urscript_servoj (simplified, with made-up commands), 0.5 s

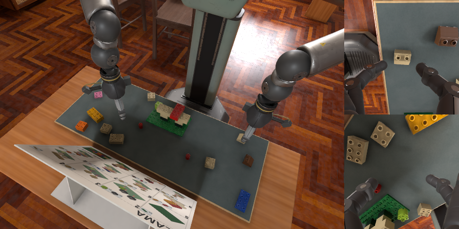R joints 105 20 -126 89 -59 15 -72, 574 -132 85, 1 1 -100, -63 -78 -1, 77, tips 0 -48 145, 23 94 136, 0 47 146, -23 97 134. L joints 104 61 -123 118 -68 -4 -40, 435 327 63, 1 0 -100, 100 -8 1, 46, tips 0 33 145, 23 -102 129, 0 -31 146, -23 -103 129. Torso joints 674. Base. Camera 922 233 688, -55 -23 -80, -45 89 5
right: servoj([1.8405, 0.3410, -2.2039, 1.5478, -1.0244, 0.2597, -1.2614])
right: rq_move(99)
right: set_thumb([0.000, -0.048, 0.145])
right: set_index([0.023, 0.094, 0.136])
right: set_middle([0.000, 0.047, 0.146])
right: set_ring([-0.023, 0.097, 0.134])
left: servoj([1.8108, 1.0588, -2.1529, 2.0518, -1.1822, -0.0711, -0.7057])
left: rq_move(163)
left: set_thumb([0.000, 0.033, 0.145])
left: set_index([0.023, -0.102, 0.129])
left: set_middle([0.000, -0.031, 0.146])
left: set_ring([-0.023, -0.103, 0.129])
set_torso([0.674])
set_base([0.000, 0.000, 0.0000])

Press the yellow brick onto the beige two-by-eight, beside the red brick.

right: servoj([1.7650, 0.4626, -2.1921, 1.3855, -1.0662, 0.2591, -1.9010])
right: rq_move(97)
right: set_thumb([0.000, -0.049, 0.145])
right: set_index([0.023, 0.098, 0.133])
right: set_ring([-0.023, 0.103, 0.129])
left: set_thumb([0.000, 0.032, 0.144])
left: set_middle([0.000, -0.031, 0.147])
left: set_ring([-0.023, -0.104, 0.128])
set_base([0.000, 0.000, 0.0002])
